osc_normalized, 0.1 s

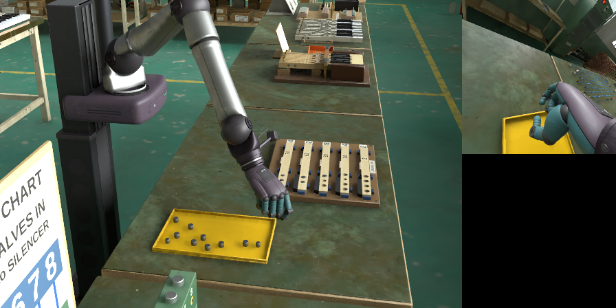R 571 -395 872, 0 0 -100, 81 -59 0, 14, tips 17 27 106, 18 68 108, 7 43 74, -10 41 66, -21 39 60. Base. Camera 697 -1621 1621, -17 89 -42, 98 18 0

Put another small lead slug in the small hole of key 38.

[-0.037, -0.085, -0.052, 0.006, 0.001, -0.040, 0.70, 0.000, 0.000, 0.000, 0.000, 0.000, 0.000, 0.000, 0.000, 0.000, 0.000, 0.000, 0.000, 0.000, 0.000, 0.000, 0.000, 0.000, 0.000]
